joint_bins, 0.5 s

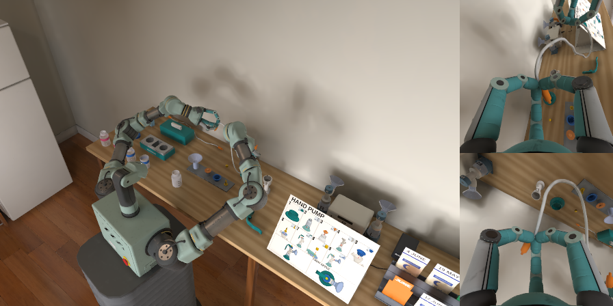R joints 119 22 -86 82 -127 109 111, 612 -84 391, 53 5 -85, -9 100 1, 0, tips 0 -13 131, 5 3 135, -5 2 135. L joints 98 48 -66 91 -90 60 -119, 620 137 432, 54 -76 -36, -83 -56 -6, 0, tips 0 13 132, 6 -2 134, -4 -3 134. Torso joints 363. Base. Camera -324 -858 1468, 54 52 -67, 70 -71 1

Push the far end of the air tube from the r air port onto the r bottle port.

128 128 128 127 128 128 128 10 128 128 128 128 128 128 128 128 128 128 128 128 127 128 128 127 10 128 128 128 128 128 128 128 128 128 128 133 110 129
